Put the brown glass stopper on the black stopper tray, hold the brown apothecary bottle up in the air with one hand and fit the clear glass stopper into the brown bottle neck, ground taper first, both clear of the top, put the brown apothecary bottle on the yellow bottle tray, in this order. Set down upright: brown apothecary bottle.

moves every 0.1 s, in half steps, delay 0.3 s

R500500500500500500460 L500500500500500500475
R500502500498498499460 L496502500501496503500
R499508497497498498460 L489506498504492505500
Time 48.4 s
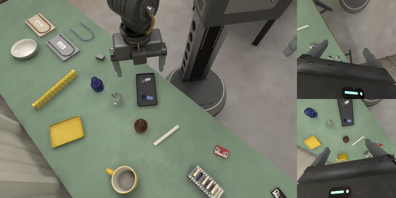C563 R496606327500600500599500514110e478526387 L608592332500600500599500514110e652513389

R499518494494494499460 L478514494507484511500
R496530488490490496467 L467524489509476515500
R494540482485486493500 L459532486512470519500
R494546480484484492500 L455532486512468522500
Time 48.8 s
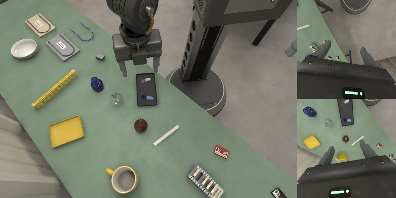C563 R496606327501600499599499515072e477527388 L607592332498600501598502518085e652513388

R493552481482482491500 L452532487514466523500
R493552481482482491500 L452530487514466523500
R494552480480482490500 L455532486512466522500
R494552480479482492500 L453530485512466522500
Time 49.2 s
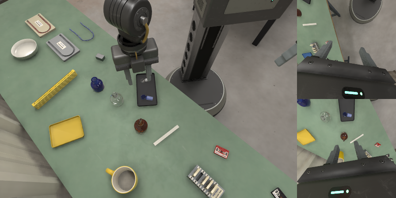C563 R494614323505599490597497525046e470533389 L599598330484599507592512537085e656520378

R494552482479482492500 L453530485512466522500
R493552481481482493500 L453530485514466523500
R493552481482482491500 L454530483513466525500
R495550481482482491500 L457528483511466523500
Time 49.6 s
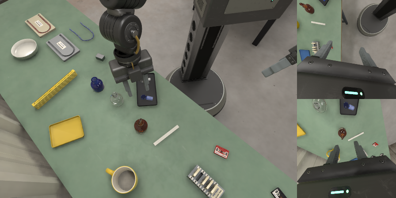C563 R493625320513597478593496537046e461544391 L590604327469594511579519558085e661529368

R495550481482482491500 L456530484512466522500
R494550480479482492500 L454528483512466522500
R493552481479482492500 L454530483514466523500
R493550481482482491500 L455528482512468522500
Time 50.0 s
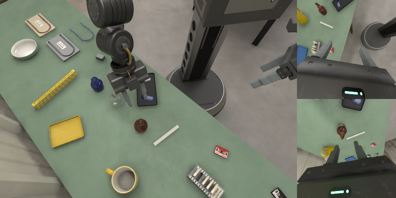C563 R492634316522593469587496548046e453557394 L581610324453588510560524576085e666540360

R494546482484482492500 L455528482512468522500
R495542485484484492500e486572515 L457526483512468522500
R497534489487488494500e491550511 L465524485512470519500
R500522493490492496500e496524507 L473518490508478514500
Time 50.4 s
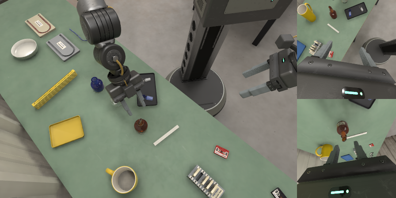C563 R490644312531587461581497559046e448573397 L572616320439579505538524589085e669551353

R500510496e500502500 L485508493504488509500
L494504499
hold
hold
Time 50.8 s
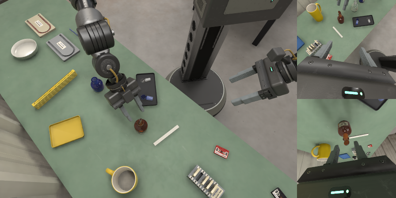C563 R490650310537582457576500565046e446583399 L565620318430572499519520596085e670561349

hold
R502508497
R507518493e502498489
R510536487500502500500e506490478
R515544483e510478469
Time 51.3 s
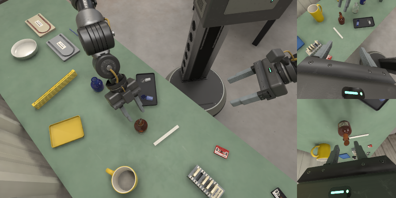C563 R490651310537582457576500565046e446583399 L565620317429571499518520596085e670562349

R516548482500504500500
R515540483
R510528487
R507514493498500499500
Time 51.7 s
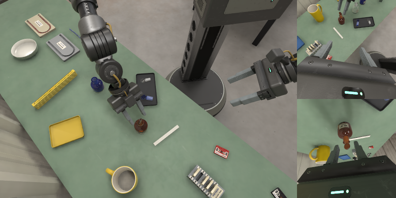C563 R492656308537582457576500565046e447581395 L565620317430571498518520596085e670562349

hold
hold
hold
hold
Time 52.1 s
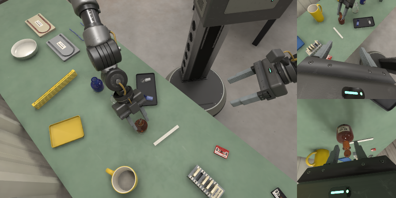C563 R494662305537582456577500564046e449578389 L565620317430571499519520596085e670562348

R500500500500500500460
R500500500500500500460
R500500500500500500460
R502500501500500500460 L500500500500498500500
R502500501500500500471
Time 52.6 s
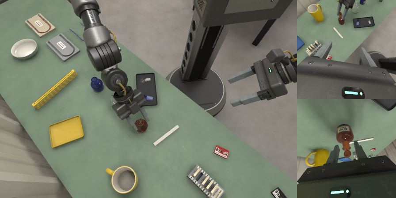C563 R494662305537582456577500564046e449578389 L565620317429571499519520596085e670562349

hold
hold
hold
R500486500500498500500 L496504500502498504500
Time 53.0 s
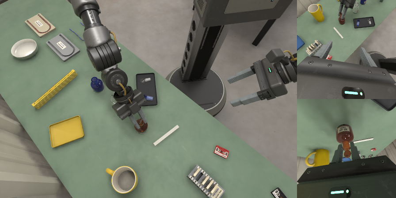C563 R494662305537582456577500564024e449578389 L565620317430571498518520596085e670562349

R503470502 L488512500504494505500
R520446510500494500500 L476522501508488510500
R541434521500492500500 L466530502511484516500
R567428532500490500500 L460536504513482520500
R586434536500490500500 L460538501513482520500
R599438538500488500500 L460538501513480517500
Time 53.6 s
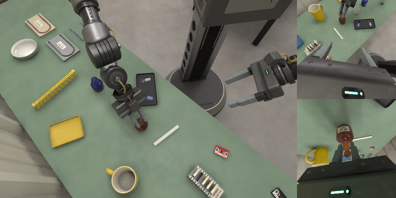C563 R495658306538582457576500565024e448577391 L562622317428569497514518597085e670565347

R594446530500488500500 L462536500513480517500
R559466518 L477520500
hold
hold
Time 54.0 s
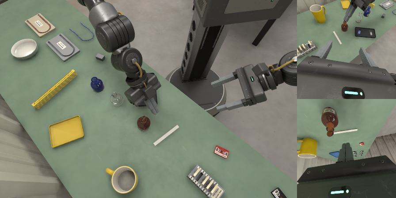C563 R510645312540582459571500570000e449571392 L554629318420560494500510599085e668578345

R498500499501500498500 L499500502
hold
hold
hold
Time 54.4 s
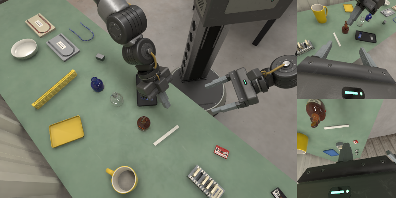C563 R517640314541582460569500572000e452565390 L552632317418556491494507600085e668583344

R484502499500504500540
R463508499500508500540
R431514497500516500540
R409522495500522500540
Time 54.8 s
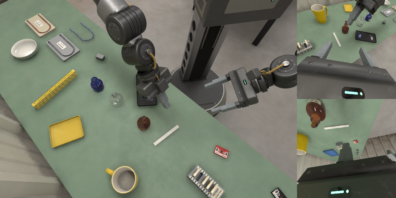C563 R517640314542582460569500572000e452565389 L552632318418556491494507600085e668583344

R413530496500522500500e475590541
R429536496502518501500e486560527
R447536498501514503500
R461530499501510503500
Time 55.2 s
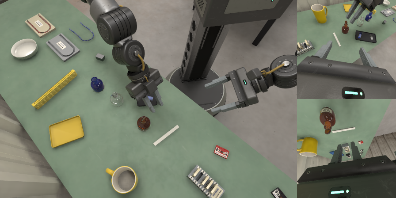C563 R506643314538582457575500566035e447575396 L552632318418556491494507600085e668583344

R477522500499506502500
R488512500
hold
hold
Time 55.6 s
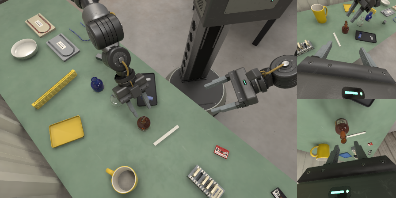C563 R495649313533582454581500558046e445582401 L551632317418556491494507600085e668583344

hold
hold
hold
R502508497
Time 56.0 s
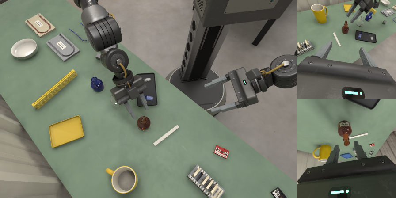C563 R493651313533582453582500557046e445581401 L551632317418556491494507600085e668583344

R506518494
R511534486
R513544480
R515548479
R513540482
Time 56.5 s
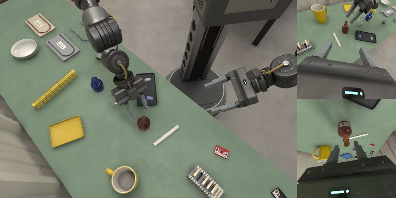C563 R494652312533582453582500557046e445584400 L551632318418556491494507600085e668583344

R510526487
R506514494
hold
R500502500
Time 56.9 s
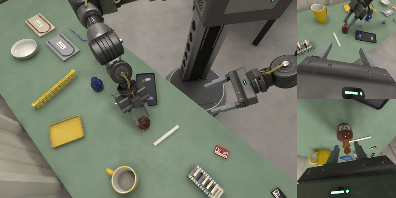C563 R496661309533582453582500557046e446602396 L551632317418556491494507600085e668583344

hold
R500500500500500500460
R502498501500500500460
R502498501500500500460
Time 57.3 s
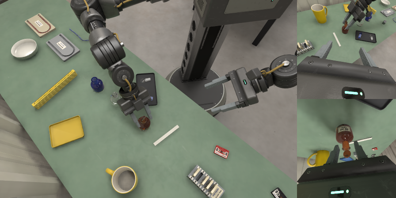C563 R497662308533582453582500557046e447606395 L551632318418556491494507600085e668583344

R502500501500500500466
R500500500
hold
hold
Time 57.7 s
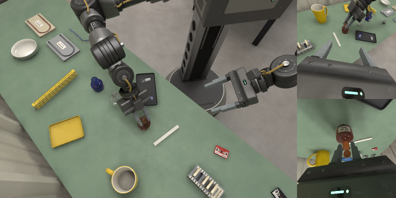C563 R497663308533582453582500557024e447606395 L551632318418556491494507600085e668583344

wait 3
R500486500 L497500501
R503472502500496500500 L497502501502498501500
R519448507500492500500 L493506500502496504500
R539434517500488500500 L493510500504496505500
R563426527500486500500e506500478 L490510501503494507500
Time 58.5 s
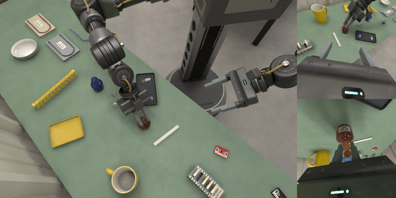C563 R497662308533582453582500557023e447605395 L551632318418556491494507600085e668583344

R581430533500484500500e511494462 L491510499504494505500
R594436530500484500500e517500449 L490510501504494505500
R598438520500484500500e527502430 L488512500504494505500
R601446508501484498500e536498414 L486512501503494507500
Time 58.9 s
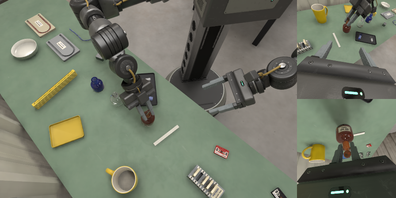C563 R503651311536582455578500562023e447604393 L550634317417554490491504600085e667586344

R596454496501486498500e541490410 L484514499503496507500
R584468493500486500500e537486424 L474520496
R568480497500484500500e529484445 L464522494501498503500
R553492505500484500500e519486465 L454528495
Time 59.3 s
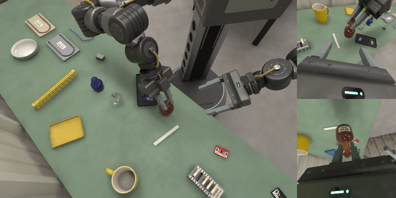C563 R521639315540582459571500570023e452604381 L547636317415552488487502599085e666589344

R540496508501486498500e516490474 L450528497
R531498507500490500500e511490483 L458524495
R521498504500492500500e506490490 L472516497
R512500503e503496495
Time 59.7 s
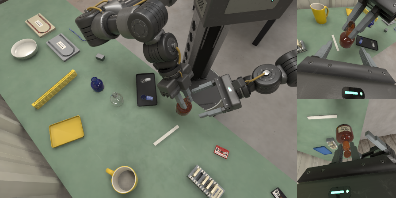C563 R535635314544582463564500577023e458601369 L541640316414550488486500599085e660594344

Re501500498
hold
hold
hold
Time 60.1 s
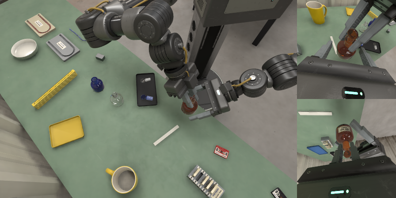C563 R539635315546582466560500580023e460600366 L535644316414550488486500599085e653597345

L500500500500500500460
L500500500500500500460
L500500500500500500460
L500498500500500500460
L500498500500500500460
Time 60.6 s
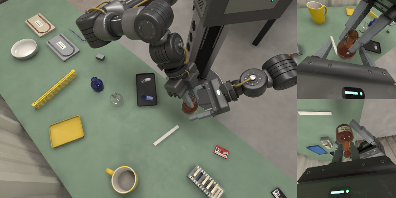C563 R539635315546582466560500580023e460600366 L535644316414550487486500599085e653597345

L500498500500500500460
L500498500500500500490
L502500501500500500490
L502500501500500500490
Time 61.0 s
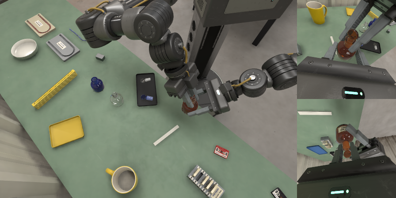C563 R539635315546582466560500580023e460600366 L535644316414550487486500599054e653597345

hold
hold
hold
L500498500
hold
hold
hold
R502500501500500500518
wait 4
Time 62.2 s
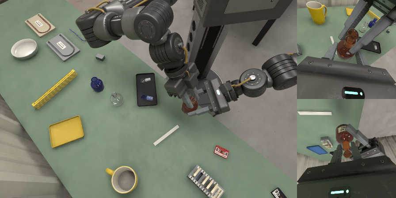C563 R539635315546582466560500580036e460600366 L535644316414550488486500599054e653597345

R501498498495498492500e483492524
R503496499492496483500
R502494501485492474500
R502490501482490468500
R502488501480490464500
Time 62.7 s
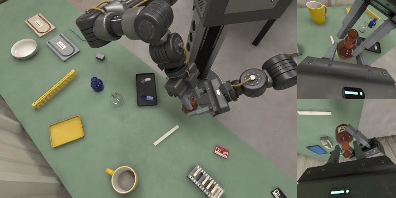C563 R540635315547581466559500580041e459599367 L535644316414550488486500599054e653597345

R503488499480490464500
R503486499478490463500
R501486498478490463500
R500486500478490463500
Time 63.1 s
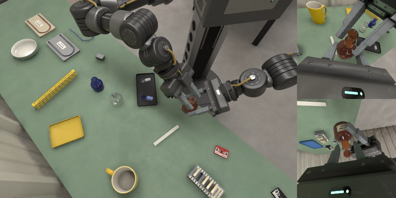C563 R540634315563567461555497584041e451600381 L535644316414550488486500599054e653597345

R499486502478490463500
R499486502478490463500
R499486502480490464500
R499488502480490464500
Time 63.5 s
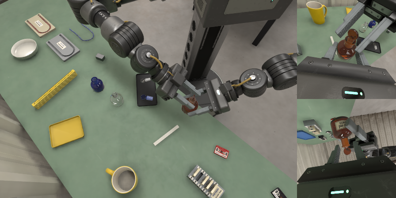C563 R541631315579545458548497588041e446597394 L535644316414550488486500599054e653597345

R498488503480490464500
R498490503481492470500
R498492503486494477500
R499494502492496486500
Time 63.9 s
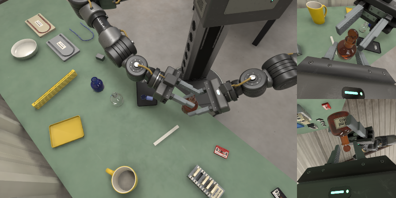C563 R540628315589519459542498591041e446597397 L535644316414550488486500599054e653597345

hold
hold
R502500501
R502500501500500500460
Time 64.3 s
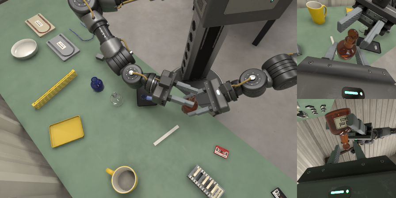C563 R539627315593501463537501593041e446601396 L535644316414550488486500599054e653597345

hold
hold
hold
hold
hold
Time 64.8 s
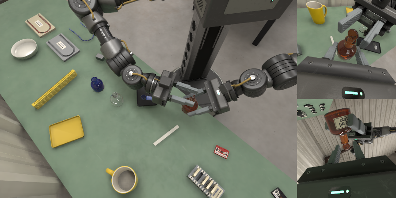C563 R540627316593500463537501593032e446601396 L535644316414550488486500599054e653597345

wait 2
R500496500
R500494500
R502486501
R502478501
R500464500
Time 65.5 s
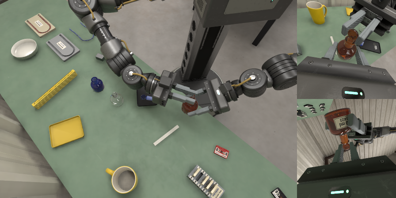C563 R540627316593500463537501593021e446601396 L535644316414550488486500599054e653597345

R497456498500498500500
R483470494503498511500
R468488487504496521500
R452504479504494531500
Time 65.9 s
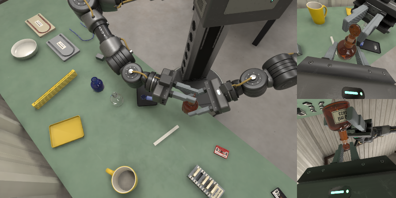C563 R540623316593500463537501593021e446600396 L535644316414550488486500599054e653597345

R440516475505492538500
R435522479505490541500
R437528487507490542500
R445536506507490542500
